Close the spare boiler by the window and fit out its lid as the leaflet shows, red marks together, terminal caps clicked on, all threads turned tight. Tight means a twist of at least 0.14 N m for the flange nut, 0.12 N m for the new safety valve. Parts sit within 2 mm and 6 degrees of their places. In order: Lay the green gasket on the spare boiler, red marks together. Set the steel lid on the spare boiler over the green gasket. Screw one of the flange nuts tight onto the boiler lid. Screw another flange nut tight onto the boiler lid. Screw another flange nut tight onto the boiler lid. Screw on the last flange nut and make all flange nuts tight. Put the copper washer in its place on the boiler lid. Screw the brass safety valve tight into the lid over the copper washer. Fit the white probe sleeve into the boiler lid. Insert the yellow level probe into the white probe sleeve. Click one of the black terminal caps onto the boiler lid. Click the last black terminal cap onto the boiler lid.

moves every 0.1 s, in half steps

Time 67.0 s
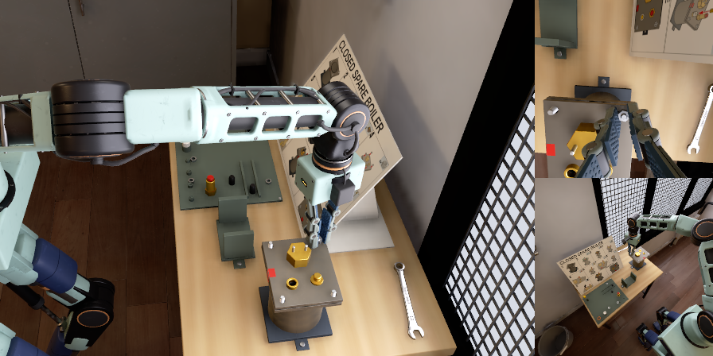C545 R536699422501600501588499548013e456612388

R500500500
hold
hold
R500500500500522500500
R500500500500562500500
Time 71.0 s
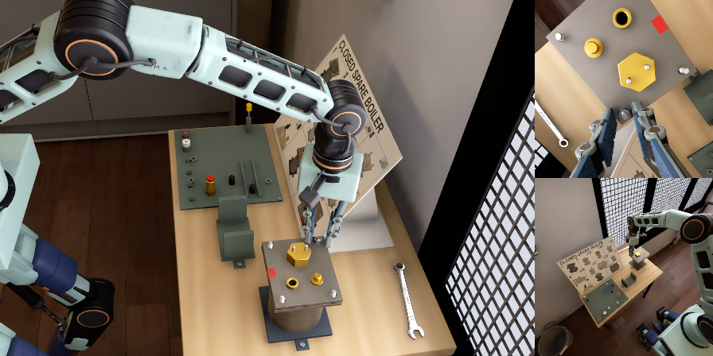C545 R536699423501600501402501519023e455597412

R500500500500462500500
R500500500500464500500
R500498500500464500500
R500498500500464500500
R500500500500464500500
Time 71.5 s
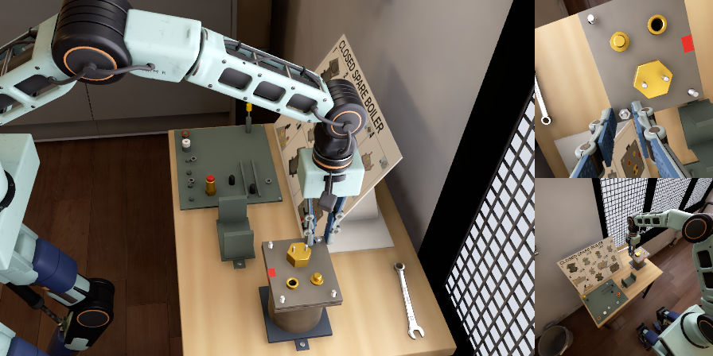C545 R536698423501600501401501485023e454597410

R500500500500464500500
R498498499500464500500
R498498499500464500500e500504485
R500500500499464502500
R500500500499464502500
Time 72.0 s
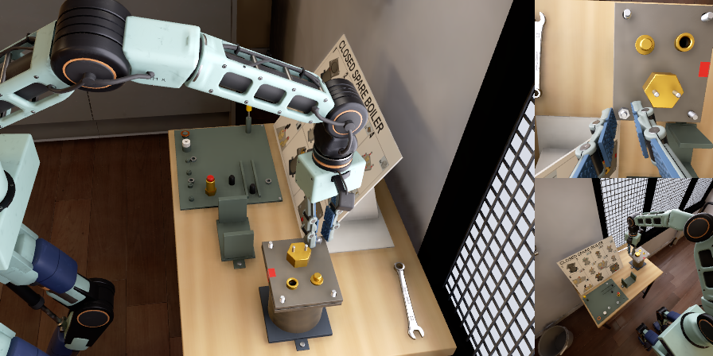C545 R536698423501600501412501452023e454598407

R502500501500464500500
R500498500500464500500
R500498500500464500500
R500498500500464500500
R500500500500464500500
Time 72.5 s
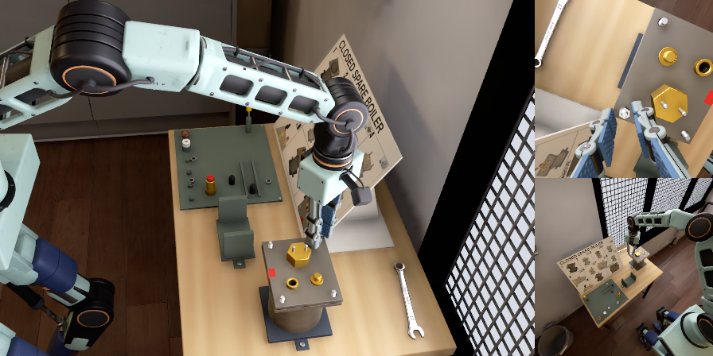C545 R536698423501600501431502427023e454598405

R500500500500464500500
R500498500500464500500
R500498500500464500500e500506485
R500500500500464500500
R500500500500464500500
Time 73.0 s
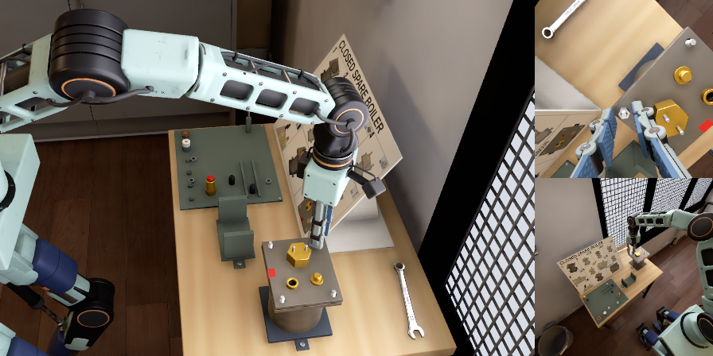C545 R536697422501600501463502407023e454600402

R500498500500464500500
R500498500499464502500
R500500500499464502500
R500500500500464500500
R500498500500464500500
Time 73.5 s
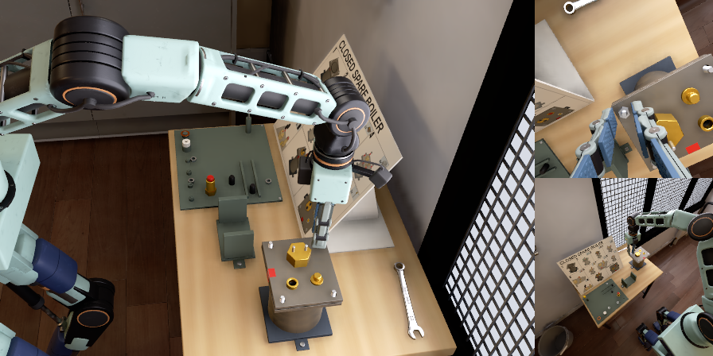C545 R536697422501600501497501400023e455601401

R500498500500464500500
R500500500500464500500
R500500500500464500500
R500498500500464500500e502508486
R500498500500464500500
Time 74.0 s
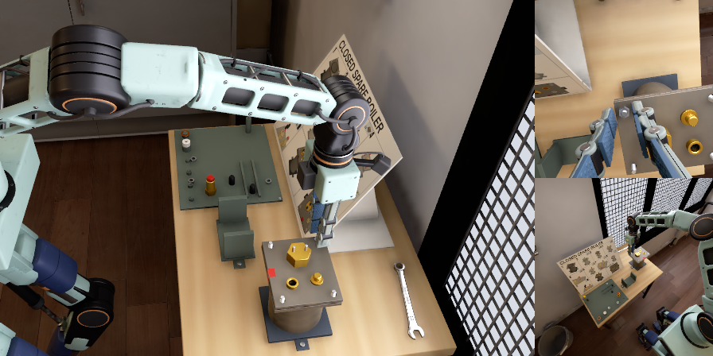C545 R536696422501600501531501405023e455602398

R498500499500464500500
R500500500500464500500
R500498500500464500500
R500498500500464500500
R500498500500464500500
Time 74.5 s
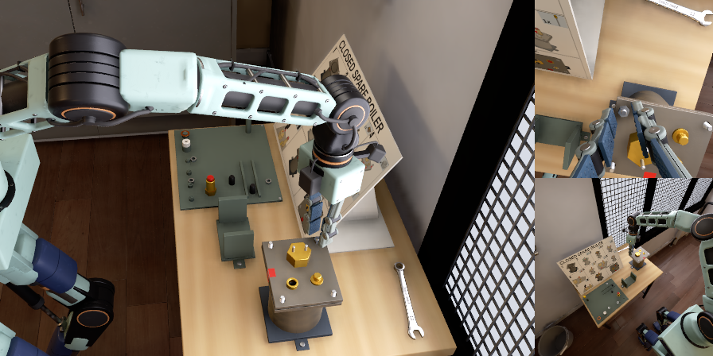C545 R536696422501600501561500421023e455603396

R500500500499464502500
R500500500499464502500
R500500500500464500500
R500498500500464500500
R500498500500466500500e501510488
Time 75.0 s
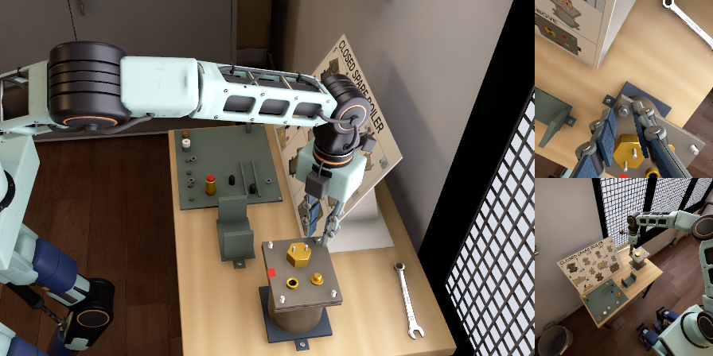C545 R536696422501600501583500444023e455604395

R502500501500478500500
hold
hold
hold
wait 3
R500502500
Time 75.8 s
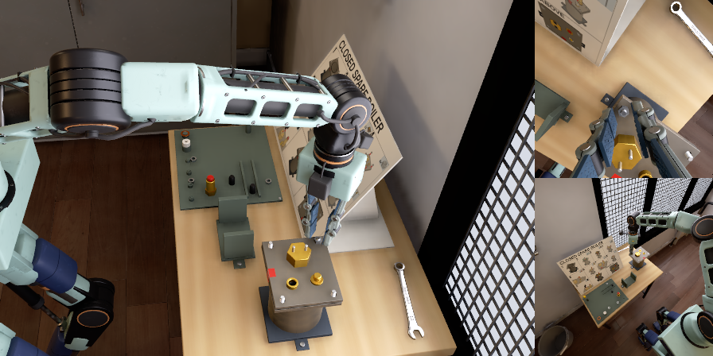C545 R536696422501600501588500452023e455606394

hold
hold
hold
R498498499500486500500
R498498499500470500500
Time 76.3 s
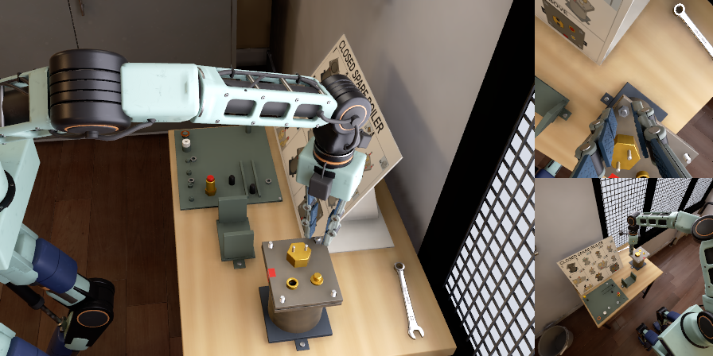C545 R536696422501600501591500458023e455606393

R500498500500464500500
R502500501500462500500
R500500500500462500500
R500498500500464500500
R500498500500464500500
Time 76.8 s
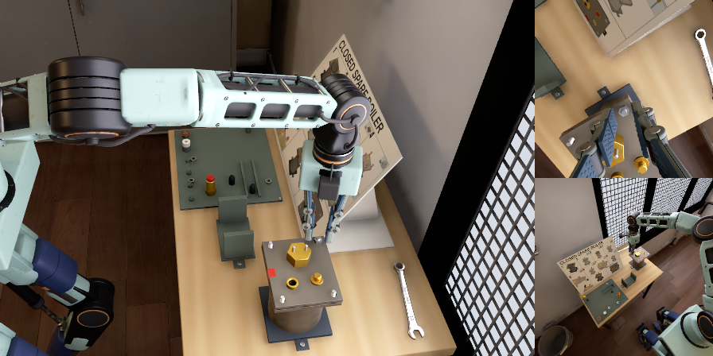C545 R536695422501600501599499488023e455607392

R500498500500464500500
R500500500500464500500
R500500500500464500500
R500500500500464500500e503512490
R500498500500464500500
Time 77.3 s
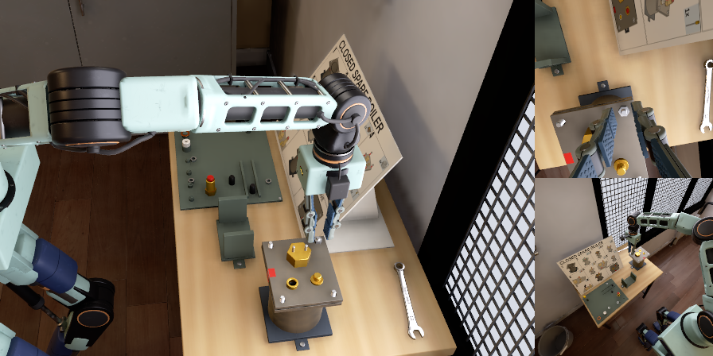C545 R536695422501600501597499523023e455609390

R501498498500464500500
R500498500500466500500
R500500500500478500500
hold
hold
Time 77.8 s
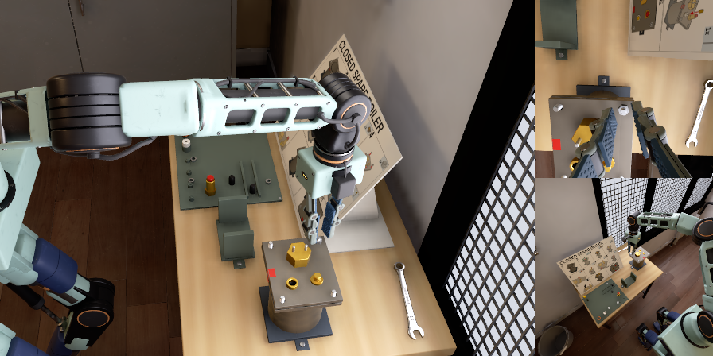C545 R536695422501600501589498545023e455610389

R499484502
R499466504500498500500
R495452517500492500500
R488448536499484502500
R478464565499478502500e499484520
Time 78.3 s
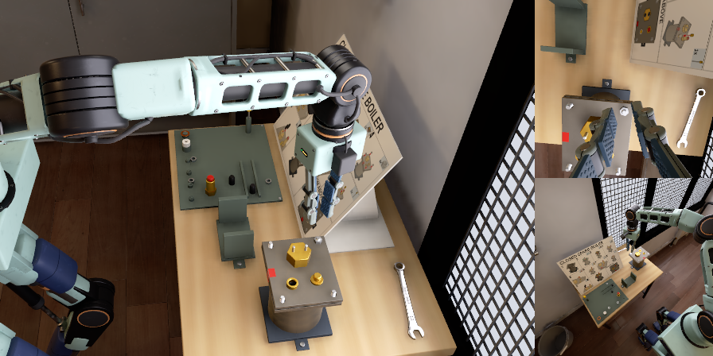C545 R534684428501600501585499552023e454606391

R471484590500474500500e504488524
R469506599500472500500e511494530
R471520600500474500500e514500533
R471532598500474500500e517508536
R470538595500472500500e521512537
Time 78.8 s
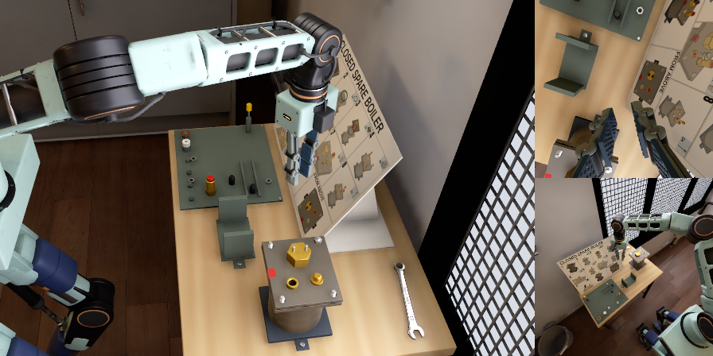C545 R527687452501600501571499570023e457605400

R470542594502472501500e523518537
R473546592502472501500e524522542
R471554590500472500500e525528544
R472560586500472500500
R474566580502474501500
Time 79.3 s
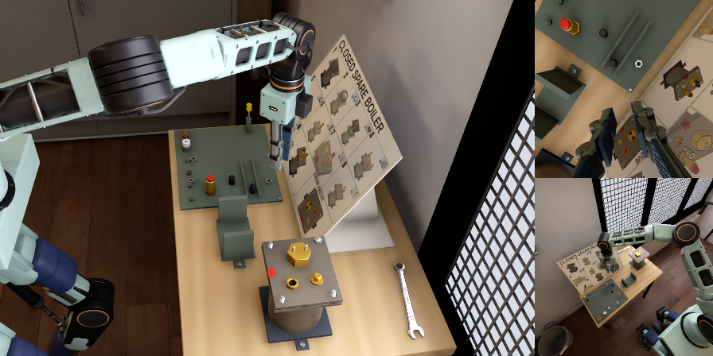C545 R518703479500600501548499588023e463611411

R478572573502474501500
R482578559500474500500
R487578542501476498500
R492564523502484499500
R498544508502492501500e509528505
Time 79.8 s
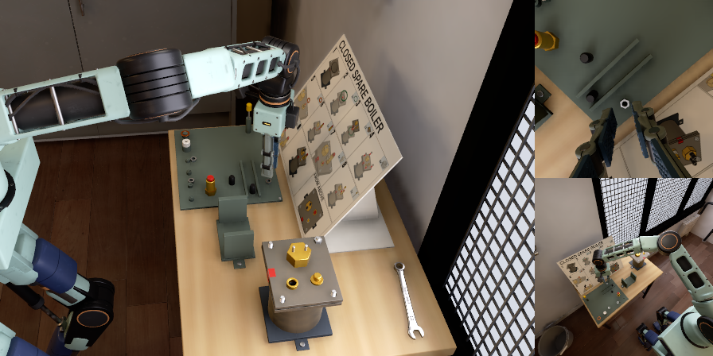C545 R515722491500600501530499595023e469622421

R502520501e505518497
R500506500
hold
hold
R502506501501512498496
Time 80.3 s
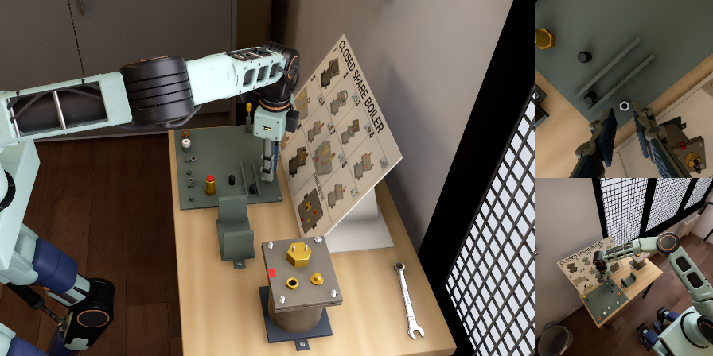C545 R515723491500600501530499595023e469624421

R502512501501524498500
R502520501500520500500
R502526501500512500500
R500528500
R498522499
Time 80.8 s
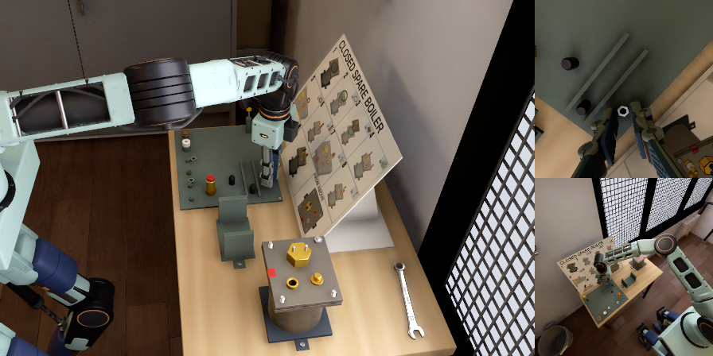C545 R515730491501600501543499590019e470626423

R500512500
R500504500
hold
hold
R500502500500500500481
hold
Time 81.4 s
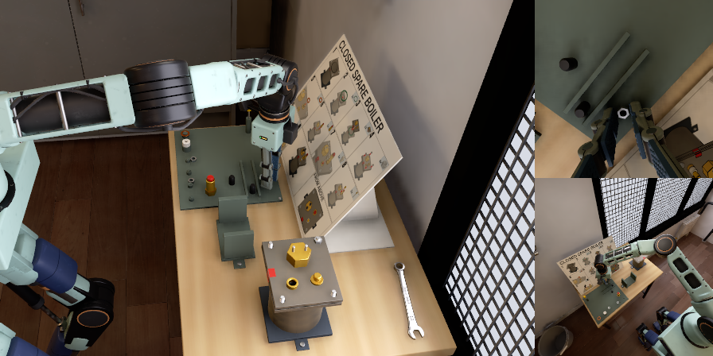C545 R515730491501600502543498590017e470627423

hold
hold
hold
hold
hold
hold
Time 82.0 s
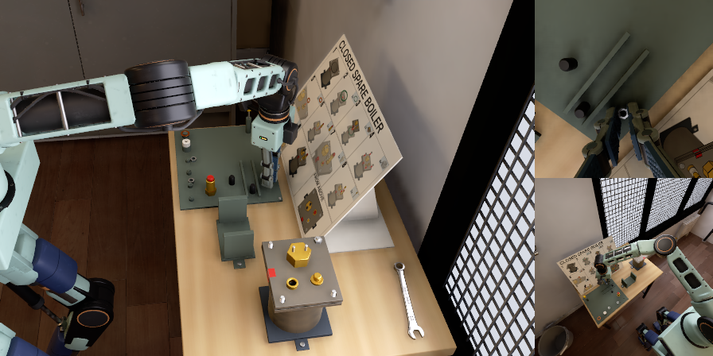C545 R515731491501600502543498590012e470627423

R500482500
R501464498
R500442494
R499428487499498502500e489468480
R502414471499496502500e482460466
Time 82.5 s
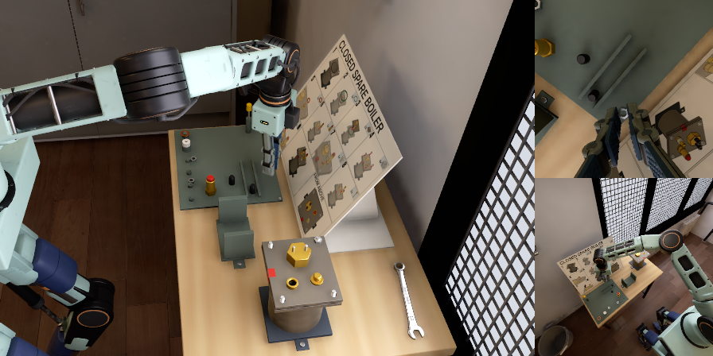C545 R515717489501600501542498591012e468620420

R503410451500496500500e477450454
R501414434500494500500e472448445
R505422422499494502500e471458440
R505430414499496502500
R504436408499496502500
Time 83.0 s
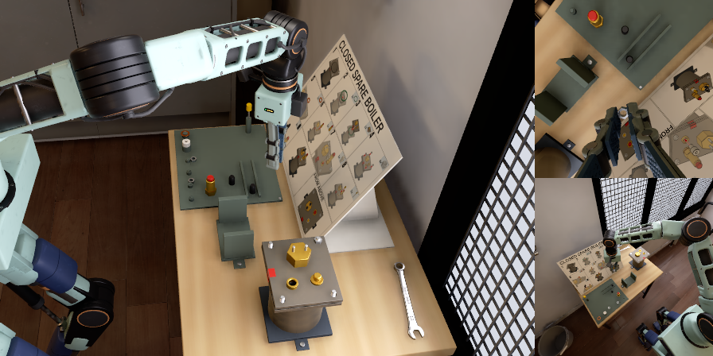C545 R516695468502600502537498593012e460607405

R503442405499494502500
R505448404e464478442
R506452400498496501500e464482442
R506458396499494502500e461484444
R506464396500494500500e461488446
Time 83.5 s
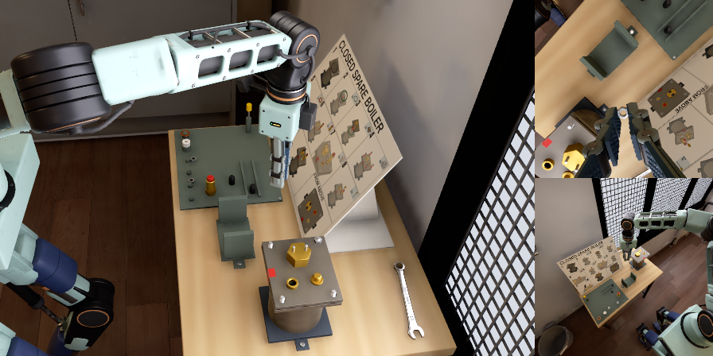C545 R517682441501600502532498595012e449600388

R504468393500496500500e462492450
R505474391498496501500e465496453
R505480391498494501500
R507488390
R505498389500496500500
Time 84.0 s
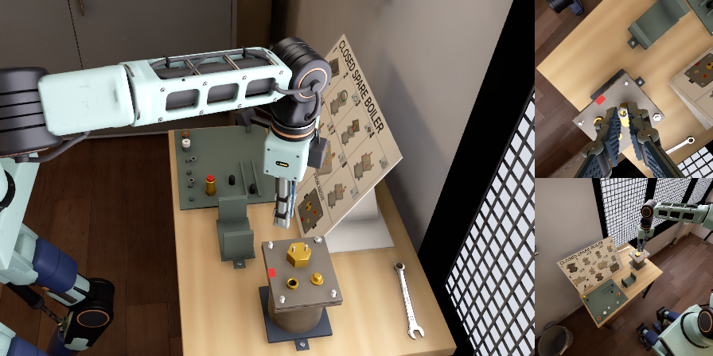C545 R518676411501600501528498596012e439600375

R505514391500494500500e477520456
R506532396498494499500e484530458
R505554421498496499500
R504568447498496499500
R501564473
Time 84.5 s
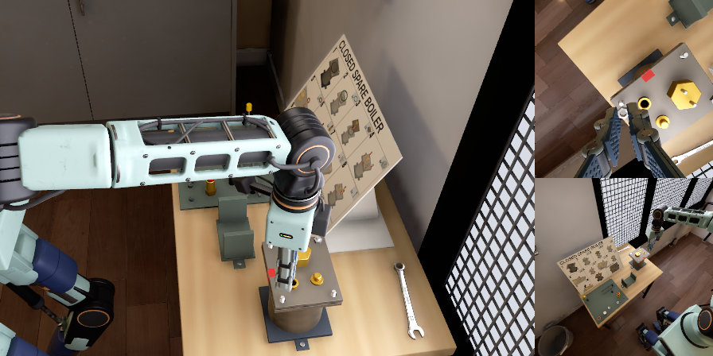C545 R520689390501600501524499597012e436607365

R501546490
R500522500
R500508500
hold
hold
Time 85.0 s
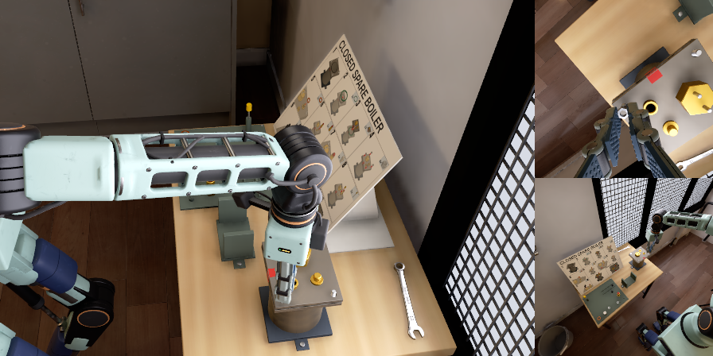C545 R520693389502600501524499597012e436609364

R499506502
R501514504
R501520502500498500500
R500518500
R500512500
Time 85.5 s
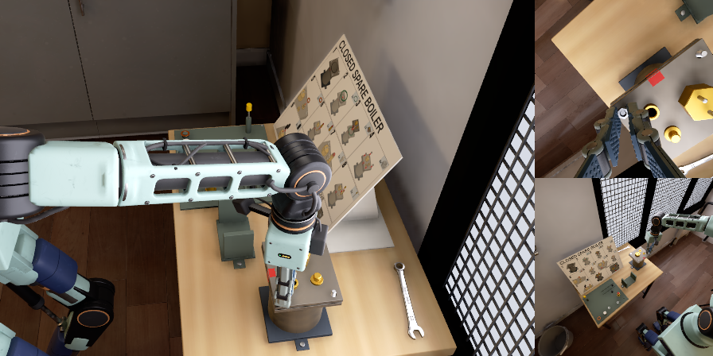C545 R520697390502600501523499597012e437611364

hold
hold
R498500499500546500500e501494502
R498500499500592500500
R498500499500608500500
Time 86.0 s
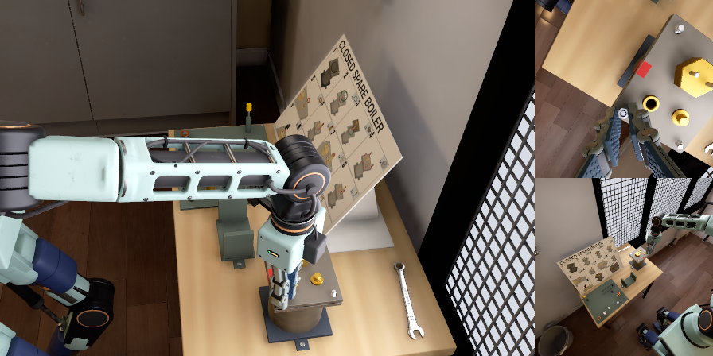C545 R520697389502600501563498578012e437609365

R498500499500606500500e499476518
R496500499500608500500
R496500499500608500500
R496498501500606500500
R496498501500608500500e500476523
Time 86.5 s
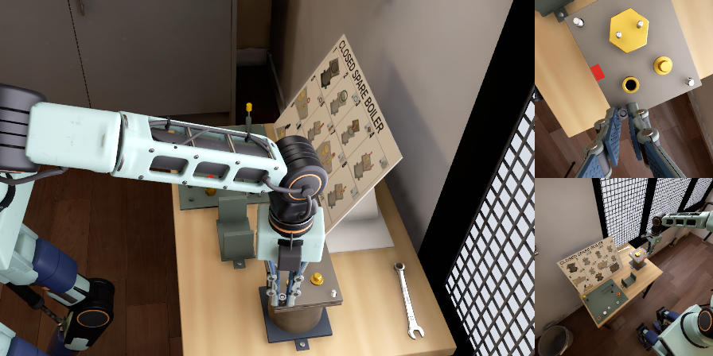C545 R519698389502600501599498488012e437601371

R496498501500610500500
R495498503500608500500
R495498503500610500500
R497498503500610500500e503480526
R497498503500610500500
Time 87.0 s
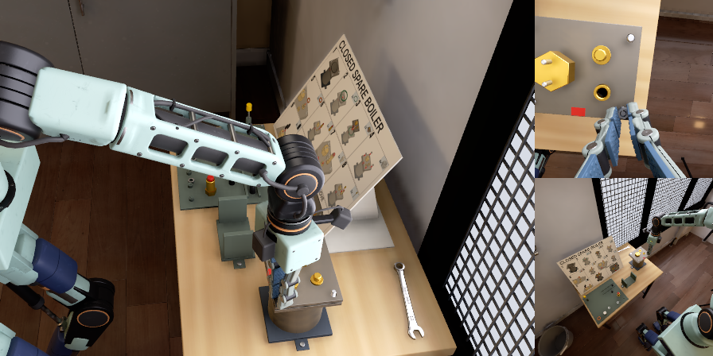C545 R519698390502600500542500409012e437595378

R497498503500608500500
R497498503500610500500
R499498504502608501500
R499498504500610500500e505486528
R499498504500608500500
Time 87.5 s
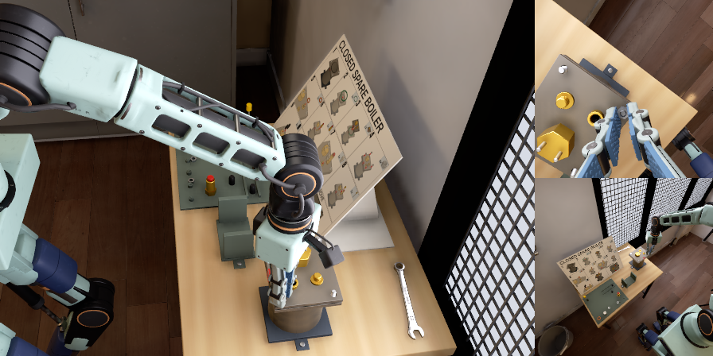C545 R519698391501600501444501417012e439590387

R501498504500608500500
R501498504500610500500
R501498504501610498500
R501498502501608498500e505492526
R501498502500606500500
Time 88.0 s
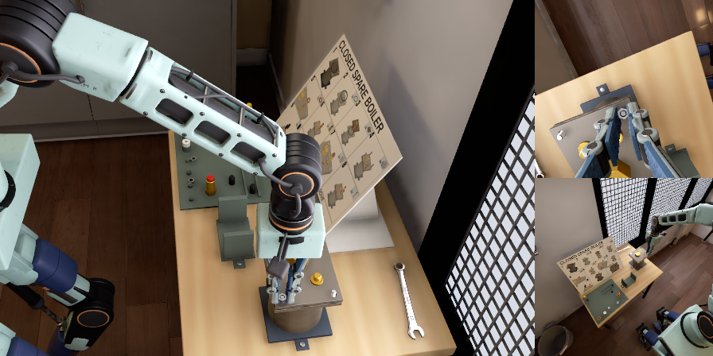C545 R519698391501600501400501505012e441588395

R501496502500606500500
R502496501500610500500
R502496501500602500500
R502496501500564500500e503498513
hold
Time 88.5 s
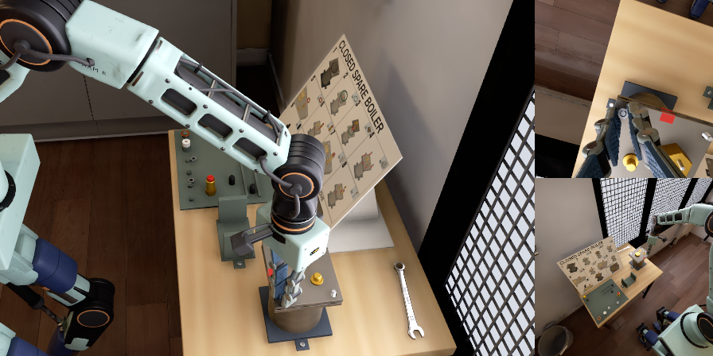C545 R520699391501600501434500575012e443587402

hold
hold
R499496502500500500510
hold
hold
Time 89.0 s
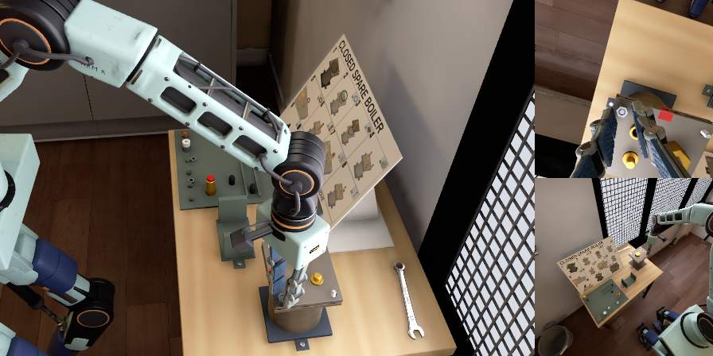C545 R520698391501600501434500575022e443587402

hold
R499502498
R497502497
R497502497500476500500
R499500498500432500500
R498498499500402500500
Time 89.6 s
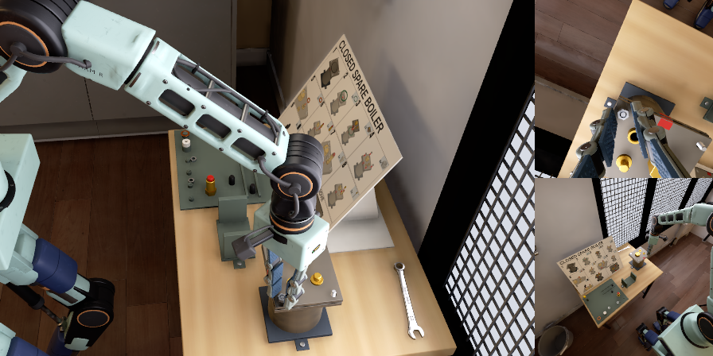C545 R519698391501600501418500558022e442587400

R498498499500394500500e490504468
R500498500500394500500
R501500498500394500500
R500500500500394500500
R500500500500394500500e495512465
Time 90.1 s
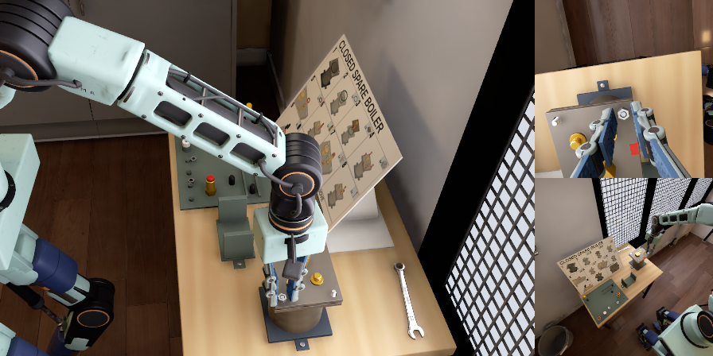C545 R519698390501600501408502462022e440588393

R500500500499394502500
R500502500499394502500
R502500501500394500500
R500500500500394500500e493516465
R498500499500392500500
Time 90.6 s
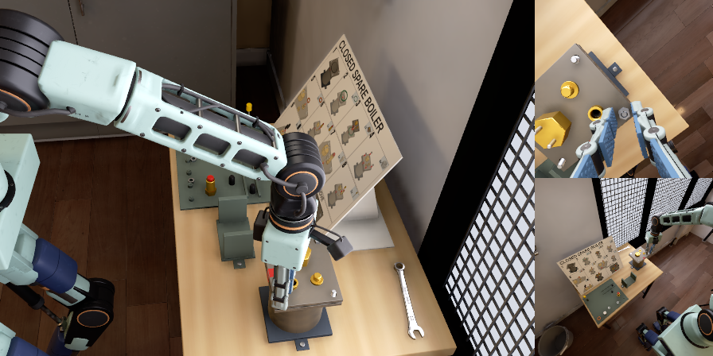C545 R519697390501600501482501402022e439592384

R500502500500392500500
R500502500499394502500
R500500500499394502500e496524468
R500500500500394500500
R500500500500394500500
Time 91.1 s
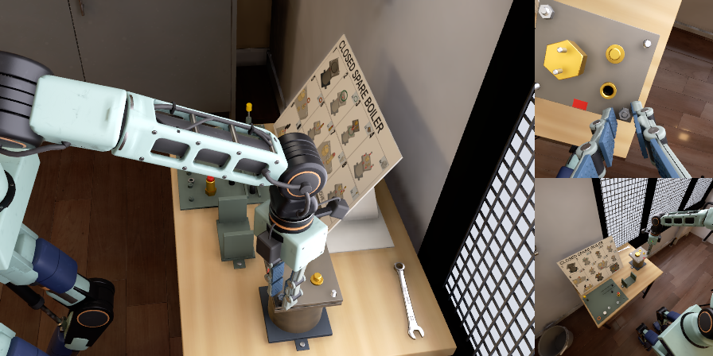C545 R519697390501600501567499425022e437597376

R500500500499392502500
R500502500499392502500e498528470
R501502498500394500500
R500502500500392500500
R499500502500394500500
